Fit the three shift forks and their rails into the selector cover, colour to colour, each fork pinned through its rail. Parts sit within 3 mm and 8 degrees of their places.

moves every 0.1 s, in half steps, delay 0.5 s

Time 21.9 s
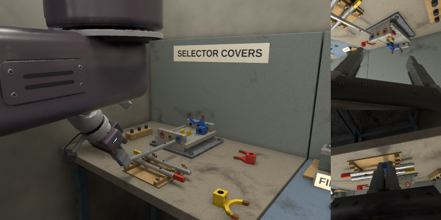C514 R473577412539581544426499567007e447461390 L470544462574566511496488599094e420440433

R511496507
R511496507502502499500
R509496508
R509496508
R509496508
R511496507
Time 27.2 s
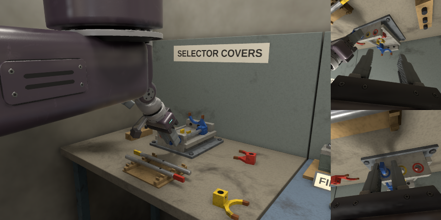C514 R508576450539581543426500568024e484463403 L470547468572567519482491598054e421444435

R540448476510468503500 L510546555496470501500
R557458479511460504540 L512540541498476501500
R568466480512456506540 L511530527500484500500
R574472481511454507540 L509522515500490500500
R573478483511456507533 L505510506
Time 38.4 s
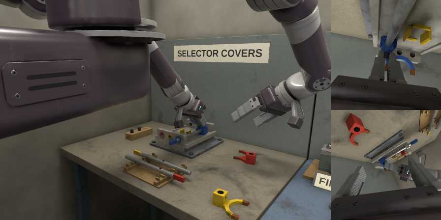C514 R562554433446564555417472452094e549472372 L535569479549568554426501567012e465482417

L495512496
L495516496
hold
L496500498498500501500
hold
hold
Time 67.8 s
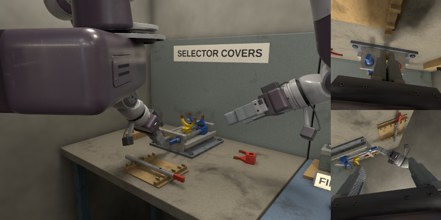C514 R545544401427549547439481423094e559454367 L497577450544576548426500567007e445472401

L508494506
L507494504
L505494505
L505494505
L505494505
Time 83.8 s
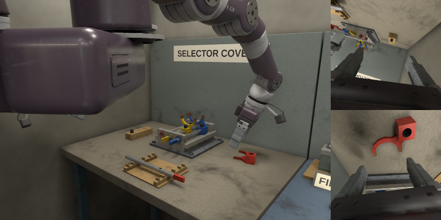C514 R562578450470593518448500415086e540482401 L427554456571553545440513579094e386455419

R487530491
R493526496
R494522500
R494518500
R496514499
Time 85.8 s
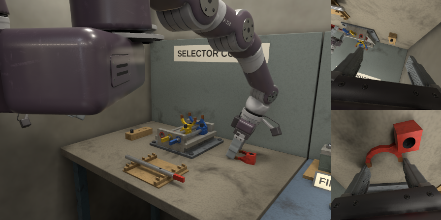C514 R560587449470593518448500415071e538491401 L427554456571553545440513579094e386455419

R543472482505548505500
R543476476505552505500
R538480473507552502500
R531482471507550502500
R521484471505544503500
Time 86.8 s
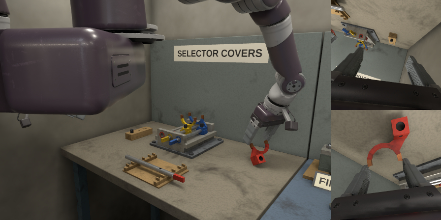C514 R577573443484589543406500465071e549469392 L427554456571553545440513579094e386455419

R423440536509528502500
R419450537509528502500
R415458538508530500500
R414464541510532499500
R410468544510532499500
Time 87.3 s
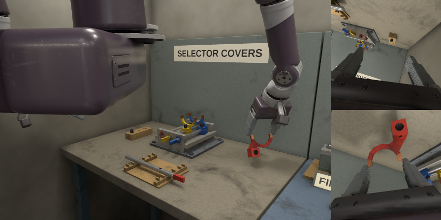C514 R576564441497586550400501492070e547455391 L427554456571554545440513579094e386455419

R407470545510534499500
R399474549510536497500
R397480549512538497500
R405492545512538497500
R413502539509536495500
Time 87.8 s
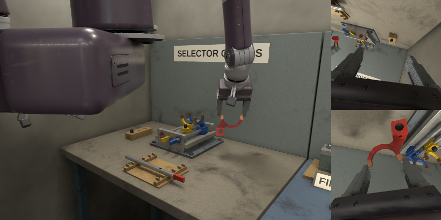C514 R554551453512581557402501520070e529440400 L427554456571554545440513579094e386455419

R431514529507530496500
R448522521507524496500
R470526510506514498500
R487524504502508501500
R498512499e494512524
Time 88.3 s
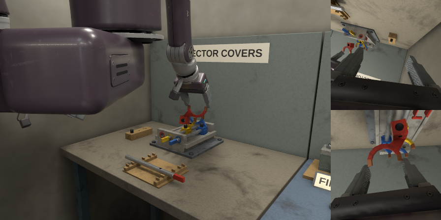C514 R529546466534575557414500551070e501438411 L427554456571553545440513579094e386455419

Re497500519
Re499498519
Re499498519
R499498498502502499500
hold
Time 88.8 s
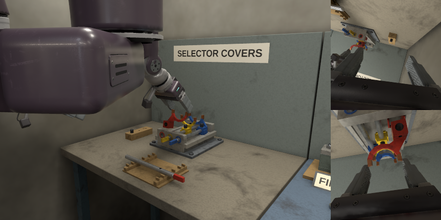C514 R516553472547571553425500566070e487447418 L427554456571553545440513579094e386455419

R499498496505500496500
R500498494512500490500
R500498494515502487500
R500500494515502487500
R498502494514502490500
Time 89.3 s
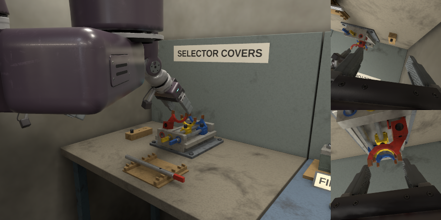C514 R517553472547571552426500567070e487447418 L427554456571553545440513579094e386455419

R498504494510502493500
R499504496507500494500
R501508496
R501508498
R499508498
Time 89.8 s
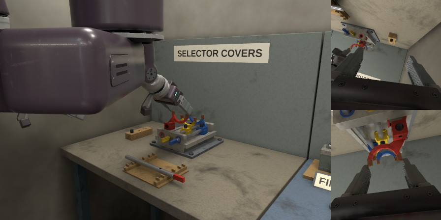C514 R517554472553561558427499568070e484452419 L427554456571553545440513579094e386455419

R499508498
R499508498
R499508498
R499508496
R499508496
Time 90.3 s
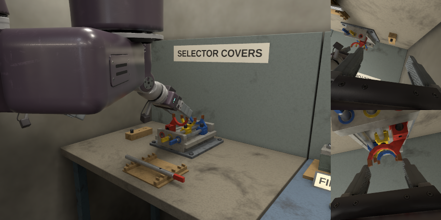C514 R516556471556556561427499568070e483456419 L427554456571553545440513579094e386455419

R501508498
R501506498
R499498498500500500500
hold
hold
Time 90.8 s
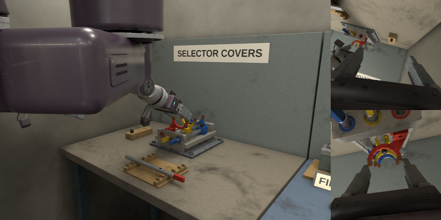C514 R516559471556556561427499568070e482459420 L427554456571553545440513579094e386455419

R501498498
hold
hold
R501498498500500500516
hold
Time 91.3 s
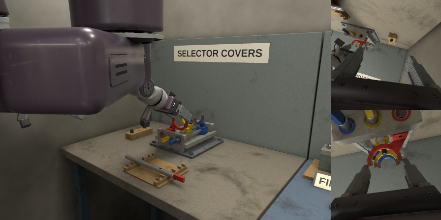C514 R516559471556555561427499568070e482460420 L427555456571553545440513579094e386455419

hold
hold
R499500498
hold
hold
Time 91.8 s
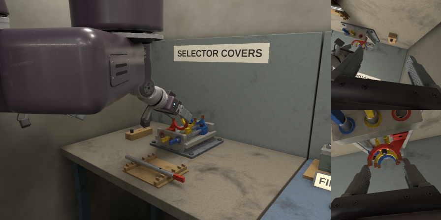C514 R516559471556556562427499568072e483460420 L427554456571553545440513579094e386455419

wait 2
R496488493
R489474484
R485464469498492501500
R482460451495478504500
R489468430493462504500
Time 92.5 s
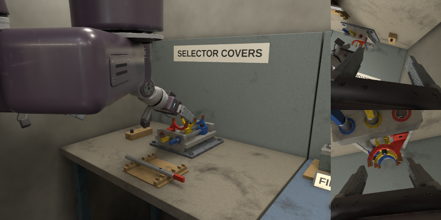C514 R516560471556556561427499568086e482460420 L427554456571553545440513579094e386455419

R495482414489450505460
R500496402487442506460
R501506398487440506460
R503514398487440506500
R503518398487438504500
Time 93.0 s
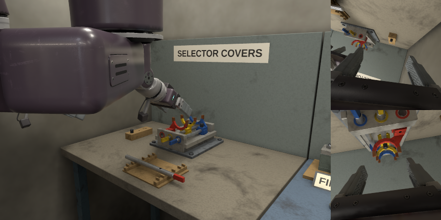C514 R513552463548558566419499559086e483452417 L427554456571553545440513579094e386455419

R503522398486438502460
R505526397485438500481
R505532399487438497500
R508538400487438497500
R507542407486440495500
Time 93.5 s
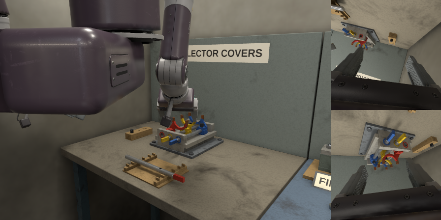C514 R512553438508568573401500511068e508446407 L427554456571553545440513579094e386455419

R506544417488446493500
R500546434490454493500
R497546451492462494500
R494540471495472495500
R492534488497482497500
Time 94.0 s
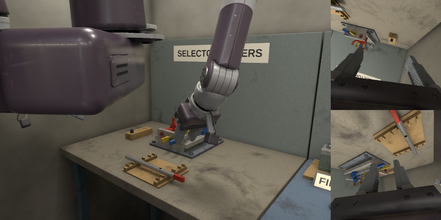C514 R514561411471576558410500456034e538449386 L427554456571553545440513579094e386455419

R493520496497490497500
hold
hold
R498500499
R492512500502502499500
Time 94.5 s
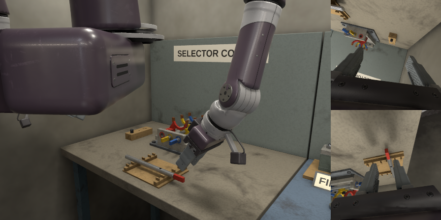C514 R513573398458581540431500428034e547457379 L427554456571553545440513579094e386455419

R486524502
R484528502502500501500
R487526504
R491520505
R493516504
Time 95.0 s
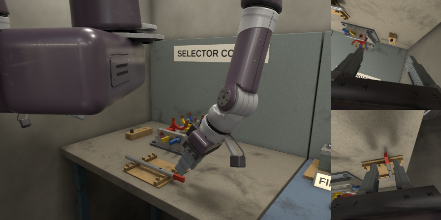C514 R513575398458582538433500426034e546459381 L427554456571553545440513579094e386455419

R494510502
R496506501499500498466
hold
R498500499
hold
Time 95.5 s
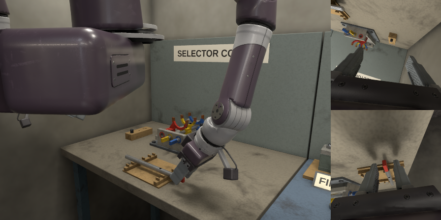C514 R510582399457581540433501426034e545467383 L427554456571553545440513579094e386455419

hold
hold
hold
hold
hold
R498486499
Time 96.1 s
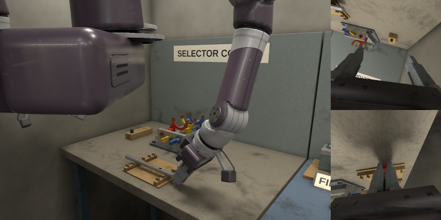C514 R509584400458582540433501426007e544469384 L427554456571553545440513579094e386455419

R500470500500502500500
R501452504502508501500
R499438511503516503500
R482426526502530501500
R462422544501544502500
R442428551501552504500
R428442553503556503500
R421458551503560503500e340482596 Le499500498
R417472546502560501500
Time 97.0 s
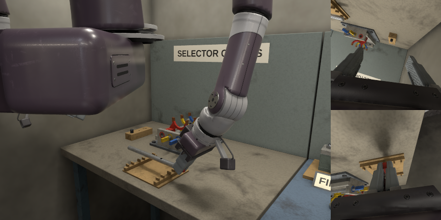C514 R510575401461582542428501431007e543460384 L427554456571553545440513579094e386455419

R418484539504558501500
R416494536506558500500
R413506530506558500500
R411520525505560503500
R417536517505558503500
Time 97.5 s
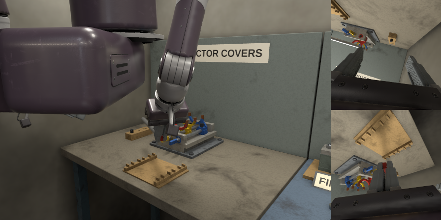C514 R497559413484582555404501471008e512446402 L427554456571554545440513579094e386455419

R428550510505552503500
R447558502503540503500
R468558496502530501500
R487548497502520501500
R498532501502510501500
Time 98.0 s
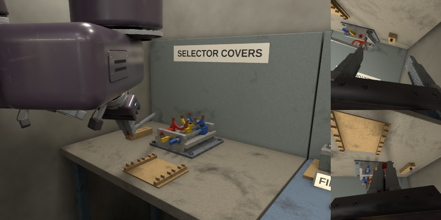C514 R473559424521581554406501535008e454445404 L427554456571553545440513579094e386455419

R504516499502504499500
hold
R501498498
hold
hold
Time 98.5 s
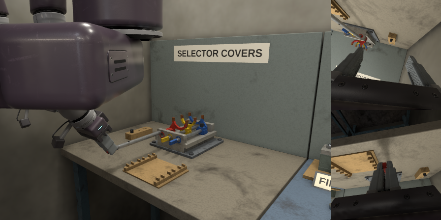C514 R461574425538581544425500566007e436458400 L427554456571553545440513579094e386455419

R502496499504500499500
R502496501
R504494505503500497500
R507494509
R508496508
R511496509
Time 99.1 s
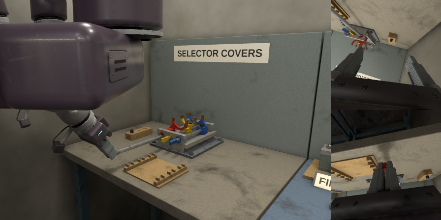C514 R461577426539581543426499567007e436461401 L427554456571553545440513579094e386455419

R513496509
R514496513
R517496518
R520496519503500497500
R522496519
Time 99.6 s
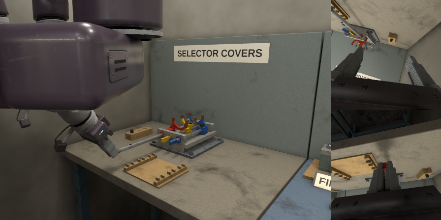C514 R462576427539581544426499567007e437461402 L427554456571553545440513579094e386455419

R522496521
R525496524
R529496529
R532496535
R535496538
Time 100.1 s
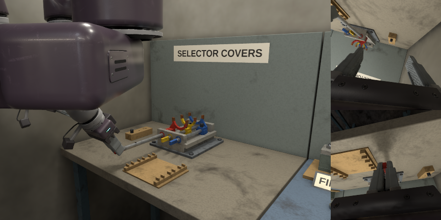C514 R466576431539581544426499567007e442461405 L427554456571553545440513579094e386455419

R538496539
R538496539
R538496539502500499500
R538496539
R533496538
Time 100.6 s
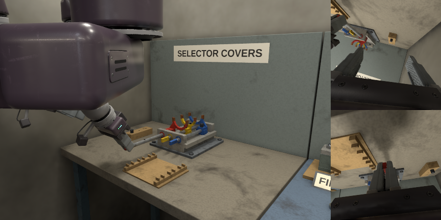C514 R473576440540580545426499567007e450461411 L427554456571553545440513579094e386455419

R529496531
R524496527
R518496520
R513496515
R509496510
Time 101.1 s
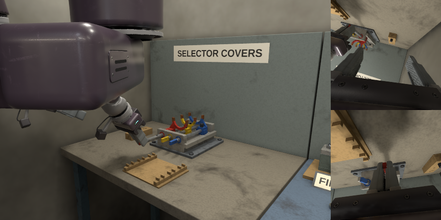C514 R484576451539580545426499567007e462461416 L427554456571553545440513579094e386455419

hold
hold
hold
R498496501
R501496504
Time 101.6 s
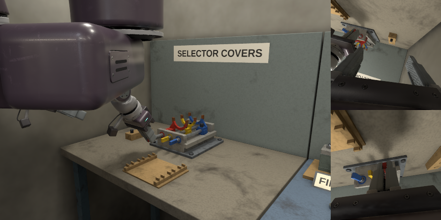C514 R490576457540580545426499567007e468462419 L427554456571553545440513579094e386455419

R504494507
R505494509
R505494509
R507494509
R507494510
R507494510
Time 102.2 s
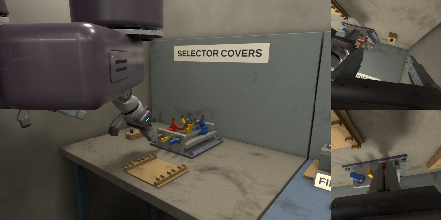C514 R491576458540580544426499568007e469462419 L427554456571553545440513579094e386455419

R505494511
R505494511
R505494509502500499500
R502494508
hold
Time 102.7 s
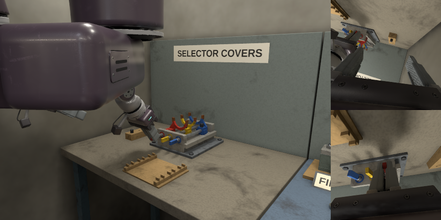C514 R493576460540580544426500567007e470462419 L427554456571553545440513579094e386455419

hold
R499494502502500499517
R499496502500500500500
R499498498
hold
